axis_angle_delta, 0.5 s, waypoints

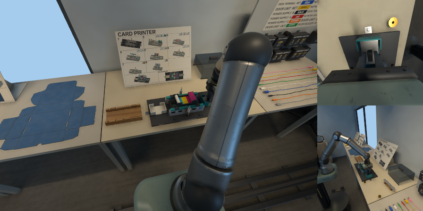R 502 -290 58, 0 0 -100, -100 1 0, 23. Base. Head -11 50. Camera 8 135 671, 62 -13 -77, -20 -98 0

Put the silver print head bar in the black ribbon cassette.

position: 0.0 0.0 1.9; gripper: 2.2
base: 0.0 0.0 0.0
